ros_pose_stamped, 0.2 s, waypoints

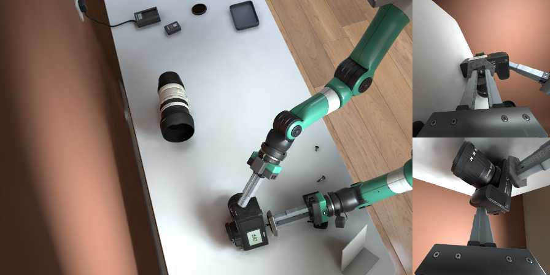R 579 68 148, 69 41 -59, -51 86 0, 0. L 498 110 60, 100 1 0, 0 -31 95, 18. Base. Camera 664 862 1562, -3 -59 -81, -96 25 -15
right_pose: {position: {x: 0.5789, y: 0.0675, z: 0.1483}, orientation: {x: -0.235, y: 0.861, z: 0.117, w: 0.436}}
right_gripper: {position: 0.0000}
left_pose: {position: {x: 0.4977, y: 0.1099, z: 0.0604}, orientation: {x: 0.571, y: 0.416, z: 0.574, w: 0.414}}
left_gripper: {position: 0.0177}
base: {forward: 0.0000, left: 0.0000, turn_left: 0.000}

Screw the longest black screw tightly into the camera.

right_pose: {position: {x: 0.5775, y: 0.0680, z: 0.1434}, orientation: {x: -0.237, y: 0.863, z: 0.116, w: 0.431}}
left_pose: {position: {x: 0.4977, y: 0.1097, z: 0.0602}, orientation: {x: 0.403, y: 0.575, z: 0.415, w: 0.578}}
base: {forward: -0.0001, left: 0.0000, turn_left: 0.000}
